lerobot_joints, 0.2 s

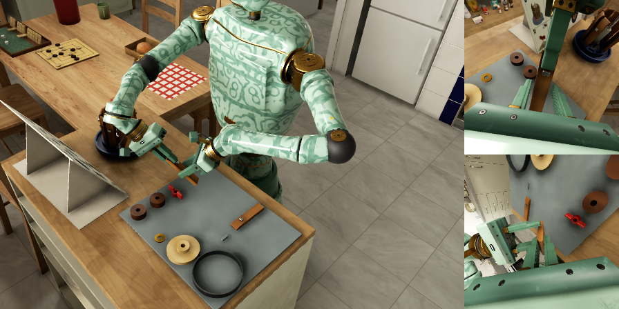R joints 81 -1 -69 48 143 -107 44, 495 92 176, -41 57 -71, 42 -58 -70, 11. L joints 83 58 -93 123 -127 44 7, 469 127 145, 42 -58 -70, -81 -59 0, 40. Torso joints 377. Base. Camera 1035 870 1033, -54 -52 -66, -71 70 4
{"right_j1.pos": 80.7, "right_j2.pos": -1.0, "right_j3.pos": -68.7, "right_j4.pos": 47.6, "right_j5.pos": 142.6, "right_j6.pos": -106.7, "right_j7.pos": 44.1, "right_grip.pos": 10, "left_j1.pos": 83.4, "left_j2.pos": 58.5, "left_j3.pos": -93.3, "left_j4.pos": 122.6, "left_j5.pos": -126.9, "left_j6.pos": 44.2, "left_j7.pos": 6.6, "left_grip.pos": 36, "t1.pos": 377.2, "forward.pos": 0.0, "left.pos": 0.0, "turn_left.pos": 0.0}

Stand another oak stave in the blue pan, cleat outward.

{"right_j1.pos": 80.6, "right_j2.pos": -0.7, "right_j3.pos": -68.6, "right_j4.pos": 47.7, "right_j5.pos": 142.6, "right_j6.pos": -106.8, "right_j7.pos": 43.8, "right_grip.pos": 0, "left_j1.pos": 83.7, "left_j2.pos": 59.2, "left_j3.pos": -93.2, "left_j4.pos": 123.2, "left_j5.pos": -126.4, "left_j6.pos": 44.4, "left_j7.pos": 6.2, "left_grip.pos": 36, "t1.pos": 377.2, "forward.pos": 0.0, "left.pos": -0.2, "turn_left.pos": 0.0}
